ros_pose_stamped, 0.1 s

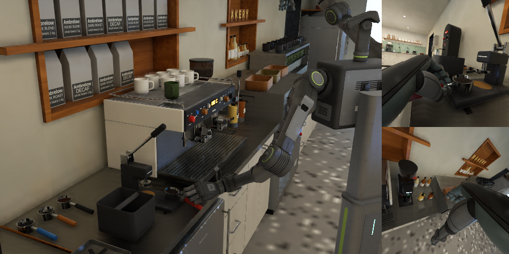R 699 9 882, 0 0 -100, 100 0 0, 114, tips 18 -13 147, 25 124 148, 5 125 149, -15 125 145, -33 123 122. L 120 856 44, 34 78 -53, 59 -61 -53, 7, tips 18 -43 147, 28 -69 148, 7 -67 148, -12 -49 68, -25 -48 62. Camera -1355 1319 892, 90 -31 -31, -32 -95 0
right_pose: {position: {x: 0.6994, y: 0.0090, z: 0.8820}, orientation: {x: -0.707, y: -0.707, z: 0.002, w: 0.000}}
right_gripper: {position: 0.1142}
right_thumb: {thumb_x: 0.0177, thumb_y: -0.0127, thumb_z: 0.1470}
right_index: {index_x: 0.0251, index_y: 0.1241, index_z: 0.1484}
right_middle: {middle_x: 0.0047, middle_y: 0.1247, middle_z: 0.1491}
right_ring: {ring_x: -0.0149, ring_y: 0.1251, ring_z: 0.1447}
right_little: {little_x: -0.0334, little_y: 0.1230, little_z: 0.1224}
left_pose: {position: {x: 0.1201, y: 0.8559, z: 0.0444}, orientation: {x: -0.846, y: -0.215, z: -0.297, w: 0.386}}
left_gripper: {position: 0.0072}
left_thumb: {thumb_x: 0.0176, thumb_y: -0.0426, thumb_z: 0.1472}
left_index: {index_x: 0.0279, index_y: -0.0685, index_z: 0.1483}
left_middle: {middle_x: 0.0073, middle_y: -0.0667, middle_z: 0.1482}
left_ring: {ring_x: -0.0120, ring_y: -0.0492, ring_z: 0.0680}
left_little: {little_x: -0.0255, little_y: -0.0484, little_z: 0.0615}

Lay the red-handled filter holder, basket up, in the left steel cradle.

right_pose: {position: {x: 0.6993, y: 0.0085, z: 0.8822}, orientation: {x: -0.707, y: -0.707, z: 0.002, w: 0.000}}
right_thumb: {thumb_x: 0.0177, thumb_y: -0.0126, thumb_z: 0.1470}
left_pose: {position: {x: 0.1304, y: 0.8430, z: 0.0777}, orientation: {x: -0.857, y: -0.212, z: -0.278, w: 0.378}}
left_gripper: {position: 0.0000}
left_thumb: {thumb_x: 0.0207, thumb_y: -0.0611, thumb_z: 0.1407}
left_index: {index_x: 0.0266, index_y: -0.0609, index_z: 0.1457}
left_middle: {middle_x: 0.0073, middle_y: -0.0607, middle_z: 0.1452}
left_ring: {ring_x: -0.0121, ring_y: -0.0503, ring_z: 0.0668}
left_little: {little_x: -0.0255, little_y: -0.0494, little_z: 0.0606}
